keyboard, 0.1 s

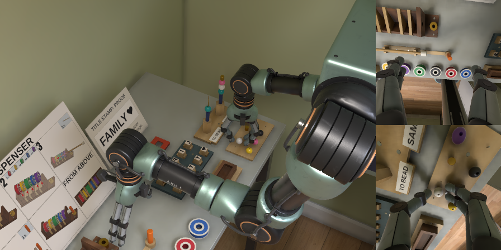R 179 1299 1225, 0 100 -1, 100 0 -5, 26, tips 0 -22 146, 12 21 147, -12 21 147. L -112 1156 831, 0 100 0, 45 0 89, 126, tips 0 75 145, 12 -74 147, -12 -74 147. Base. Camera 2127, 1 71 70, 100 -2 0

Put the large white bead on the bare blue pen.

R> x6 thumb 0 5 0 index 0 -4 0 middle 0 -5 0
